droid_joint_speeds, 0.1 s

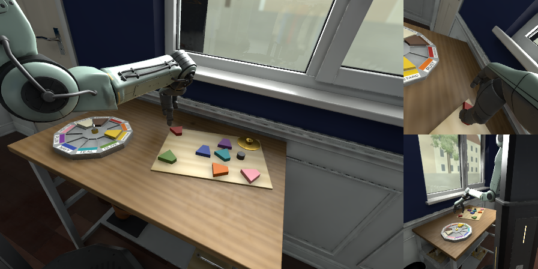R joints -29 8 88 32 -77 -62, 446 334 83, 0 0 -100, 3 100 0, 45, tips 19 12 148, 20 99 150, 8 53 89, -14 48 80. Torso joints 780. Camera 295 -327 440, 37 76 -54, 92 -37 10

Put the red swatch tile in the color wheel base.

[0.20, 0.28, -0.65, 0.10, 0.16, -0.42, 0.61, 0.000, 0.000, 0.000, 0.000, 0.000, 0.000, 0.000, 0.000, 0.000, 0.000, 0.000, 0.000, 0.000]
